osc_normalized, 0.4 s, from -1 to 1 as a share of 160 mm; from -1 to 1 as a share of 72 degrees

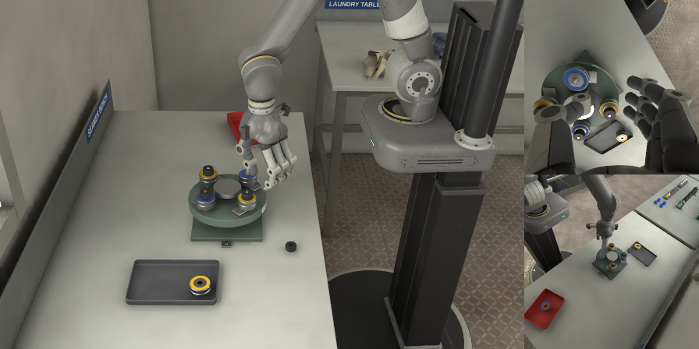R 447 146 155, -4 4 -100, -68 73 6, 46, tips 0 -35 175, 30 34 178, 0 34 178, -30 35 177. Camera 547 1301 949, -7 -82 -57, -100 7 2

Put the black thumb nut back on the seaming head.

[-0.217, 0.358, -0.065, -0.006, -0.003, -0.430, 0.49, 0.000, 0.008, 0.005, 0.000, -0.013, -0.003, 0.000, -0.018, -0.001, 0.000, -0.015, 0.001]
